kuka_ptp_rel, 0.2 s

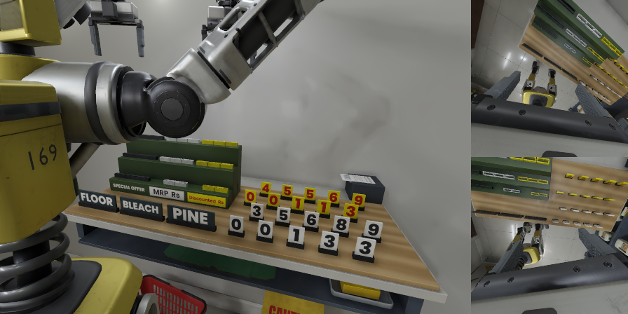R joints 3 133 29 100 140 -106 28, 306 -316 471, 0 0 -100, 0 -100 0, 110. L joints 152 -4 -130 55 -19 102 -136, 405 -2 502, 0 0 -100, 0 -100 0, 110. Torso joints 481. Base. Camera -334 -287 399, 96 -8 -28, -7 -100 2

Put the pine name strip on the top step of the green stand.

R: PTP_REL {A1 -0.32, A2 0.31, A3 0.14, A4 -0.14, A5 0.12, A6 0.14, A7 0.03}
L: PTP_REL {A1 -0.14, A2 0.17, A3 -0.09, A4 0.02, A5 -0.08, A6 -0.04, A7 -0.17}
SET_base({forward 11.0, left -0.8, turn_left -5.47})
